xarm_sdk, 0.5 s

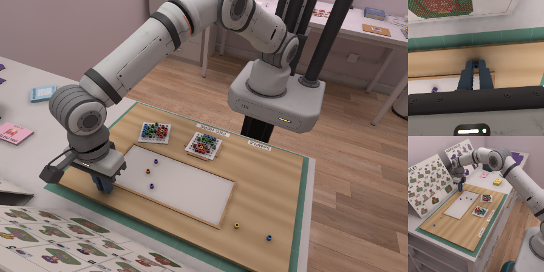R 727 -214 34, -1 0 -100, 7 -100 0, 9. Camera 944 99 528, -68 -26 -69, -43 90 8
arm.set_servo_cartesian([727.0, -214.0, 33.6, -180.0, 0.4, 3.8])
arm.set_gripper_position(72)

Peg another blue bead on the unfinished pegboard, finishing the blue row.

arm.set_servo_cartesian([726.0, -213.5, 47.4, -180.0, 0.4, 3.8])
arm.set_gripper_position(46)
